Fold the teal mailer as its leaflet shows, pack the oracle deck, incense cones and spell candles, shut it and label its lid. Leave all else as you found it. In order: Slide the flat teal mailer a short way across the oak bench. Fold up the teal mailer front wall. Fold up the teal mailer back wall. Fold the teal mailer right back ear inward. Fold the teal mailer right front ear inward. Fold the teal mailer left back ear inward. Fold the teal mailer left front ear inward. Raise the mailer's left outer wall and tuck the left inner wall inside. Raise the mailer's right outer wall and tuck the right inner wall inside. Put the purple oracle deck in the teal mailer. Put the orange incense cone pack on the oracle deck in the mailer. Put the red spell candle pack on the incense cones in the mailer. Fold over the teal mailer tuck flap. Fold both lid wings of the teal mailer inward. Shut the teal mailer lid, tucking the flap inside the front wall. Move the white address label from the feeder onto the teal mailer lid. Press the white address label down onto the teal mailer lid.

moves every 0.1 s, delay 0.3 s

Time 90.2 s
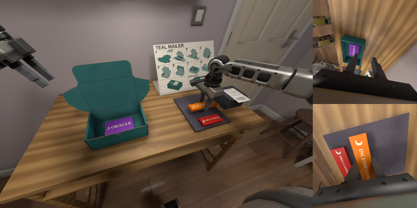C541 R560594358500600501471499596039e606536301 L408549335533594507470504595040e389524265 E483541

R438489487500499500500
R437494486
R437495486
R437496485
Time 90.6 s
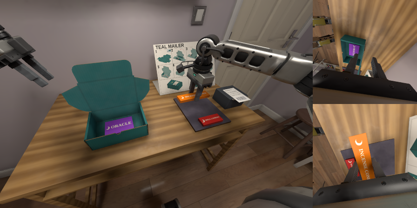C541 R540579353500600500471500596039e597531309 L408548335533594507470504595040e389524265 E483541

R437497485500499501500
R437499484e449496514
R438500483e448495510
R438501482
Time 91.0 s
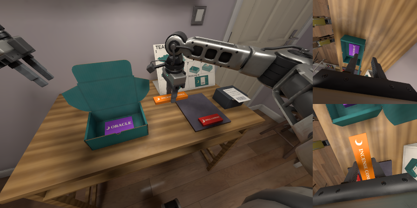C541 R513577347500600500470500595039e579530319 L408548335533594507470504595040e389524265 E483541

R438503481
R439507480
R443511481
R456515486
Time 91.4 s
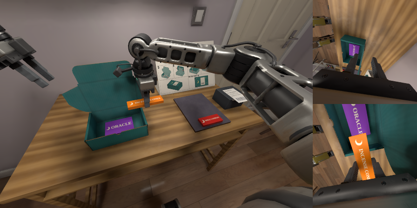C541 R486577340500600500469500595039e556529324 L408549335533594507470504595040e389524265 E483541

R472518491
R487513496
hold
hold
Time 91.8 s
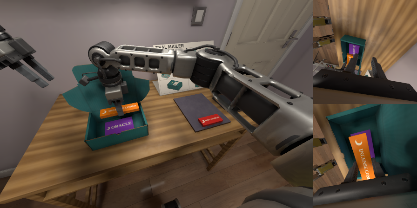C541 R462581332500600500469500595039e533531321 L408549335533594507470504595040e389524265 E483541

hold
hold
R500512500
R500525500
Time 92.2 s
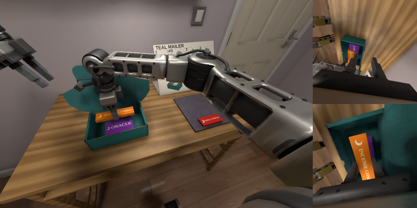C541 R458585331500600500469500595039e530532320 L408549335533594507470504595040e389524265 E483541

R500533500
R500534500
R500527500
R500517500500500500514
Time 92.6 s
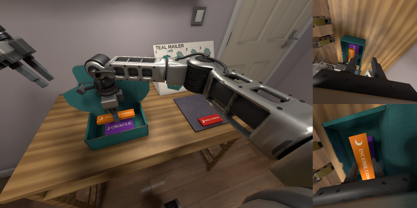C541 R458590331500600500469500595039e530535320 L408549335533594507470504595040e389524265 E483541

R500507500
hold
hold
hold
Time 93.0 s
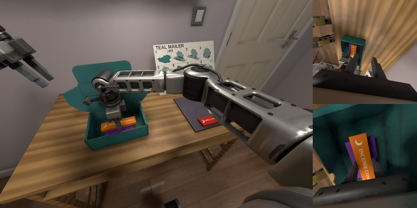C541 R458601331500600500469500595040e530541320 L408549335533594507470504595040e389524265 E483541

hold
R500483500
R502466500500500500516
R512454501
R526452502
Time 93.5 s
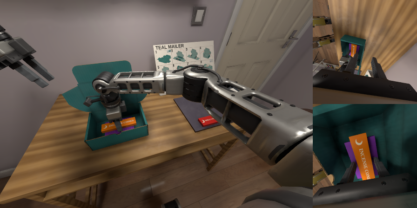C541 R459601331500600500469500595053e530541320 L408549335533594507470504595040e389524265 E483541

R543461504
R556475505
R564487506
R565492507
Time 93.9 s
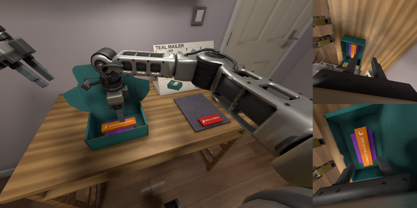C541 R466582331499600500469500595069e536532322 L408549335533594507470504595040e389524265 E483541

R566496506500501499500
R566498506
R566500506
R566502506
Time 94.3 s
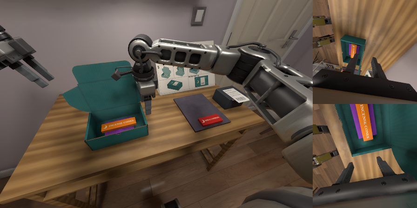C541 R493576334499600500469499595069e561529323 L408549335533594507470504595040e389524265 E483541

R566505506
R566507506
R564511506
R562517506
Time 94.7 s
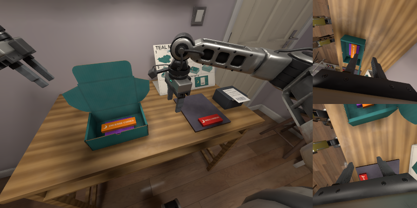C541 R522576337499600501470499595069e587530315 L408549335533594507470504595040e389524265 E483541

R560524505499501500500
R556529505
R544526504
R531519503
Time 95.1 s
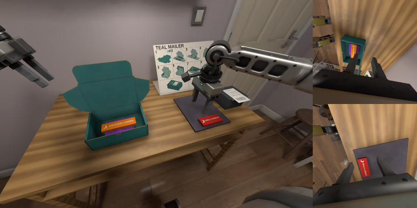C541 R549582339499600500470500595069e607533300 L408549335533594507470504595040e389524265 E483541

R516510502
R505504500
hold
R500500500
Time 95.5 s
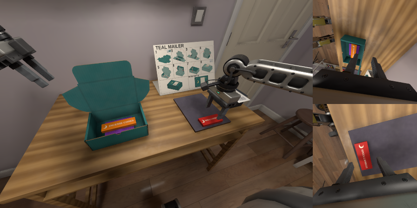C541 R566592341499600500471500596069e616534289 L408549335533594507470504595040e389524265 E483541

R500501500
R500508500
R500517500
R500523501
R499524500
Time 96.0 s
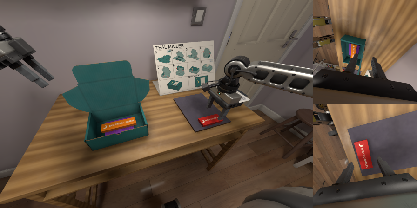C541 R567593341499600500471500596069e616534288 L408549335533594507470504595040e389524265 E483541

R499521500
R500515500
R500507500
R500502500
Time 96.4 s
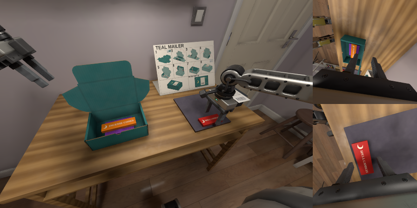C541 R567601341499600499471500596069e616536289 L408549335533594507470504595040e389524265 E483541

hold
R500500500500500500467
hold
hold
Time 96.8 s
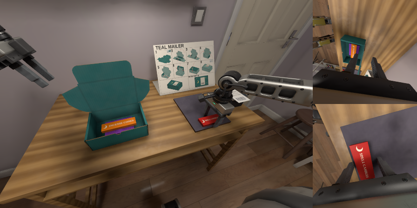C541 R567605341499600500471500596069e615537289 L408549335533594507470504595040e389524265 E483541

hold
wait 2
R501486500
R499470500
R491455500e499489504
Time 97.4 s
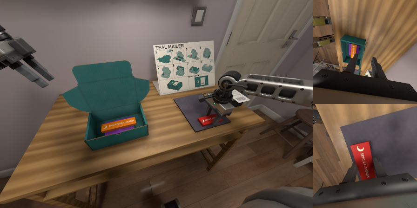C541 R567605341499600500471500596044e615537289 L408549335533594507470504595040e389524265 E483541

R479448501
R461456502
R446471502
R437482503500499499500
